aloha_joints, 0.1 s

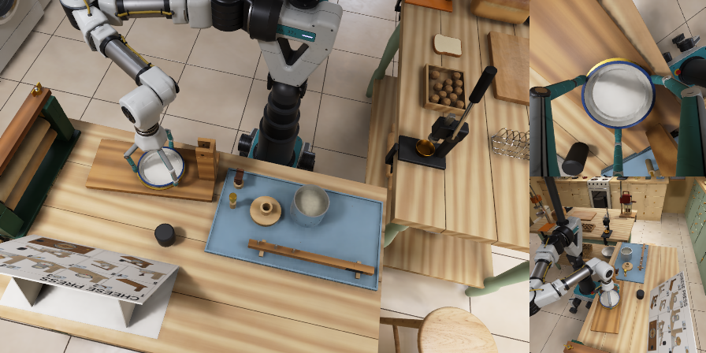R joints 94 74 -92 137 87 -88 -54, 434 -298 40, -1 0 -100, -45 89 1, 133, tips 0 -72 199, 63 37 200, -64 38 200. Torso joints 288. Base. Camera 934 81 1079, -48 -6 -88, -26 96 8
[1.633, 1.296, -1.612, 2.385, 1.520, -1.532, -0.950, 0.76, 0.000, -0.072, 0.199, 0.063, 0.037, 0.200, -0.064, 0.038, 0.200, 0.288, 0.000, 0.000, 0.000]

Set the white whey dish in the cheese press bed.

[1.640, 1.296, -1.605, 2.387, 1.532, -1.539, -0.948, 0.78, 0.000, -0.074, 0.199, 0.064, 0.038, 0.200, -0.065, 0.039, 0.200, 0.288, 0.000, 0.000, 0.000]
